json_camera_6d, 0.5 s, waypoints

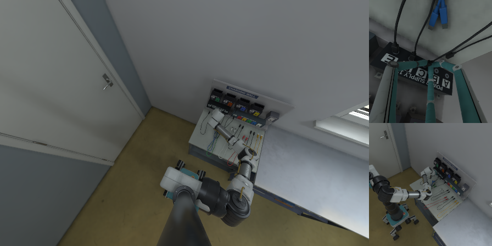R 321 -121 1267, 17 -21 96, -93 -36 9, 3, tips 0 -15 196, 2 4 199, -3 3 200. Base. Camera 1933, 0 -42 -91
{"arm": {"position": [0.321, -0.121, 1.267], "rotation": [-0.326, 0.910, 0.256, -0.929, -0.359, 0.090], "gripper": 0.003, "thumb": [0.000, -0.015, 0.196], "index": [0.002, 0.004, 0.199], "middle": [-0.003, 0.003, 0.200]}, "base": [0.000, 0.000, 0.000]}

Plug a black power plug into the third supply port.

{"arm": {"position": [0.328, -0.120, 1.274], "rotation": [-0.320, 0.909, 0.266, -0.930, -0.355, 0.094], "gripper": 0.086, "thumb": [0.000, 0.027, 0.176], "index": [-0.053, -0.030, 0.153], "middle": [0.053, -0.030, 0.154]}, "base": [0.000, 0.000, 0.000]}
